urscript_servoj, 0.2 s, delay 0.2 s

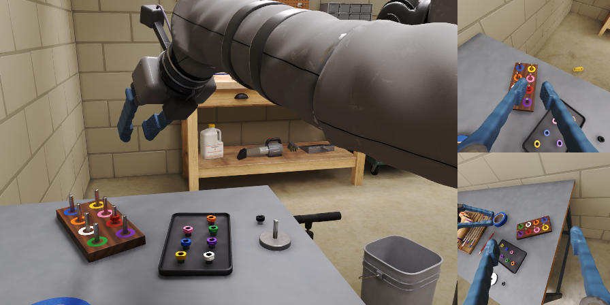R joints -7 56 59 113 -122 115 -44, 415 -529 1154, 73 40 -55, 33 -92 -24, 124. L joints 81 6 -80 91 -129 56 -3, 543 -262 1062, 28 -75 -60, -95 -28 -10, 24. Camera 610 348 1208, -32 -90 -30, -94 34 0
servoj([-0.1233, 0.9763, 1.0236, 1.9707, -2.1217, 2.0009, -0.7704]) # right
rq_move(0) # right
servoj([1.4136, 0.1001, -1.3926, 1.5835, -2.2556, 0.9844, -0.0517]) # left
rq_move(205) # left

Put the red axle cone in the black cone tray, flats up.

servoj([-0.1229, 0.9748, 1.0243, 1.9701, -2.1205, 2.0007, -0.7717]) # right
servoj([1.3560, -0.1508, -1.4409, 1.1214, -2.0864, 0.9542, -0.2912]) # left
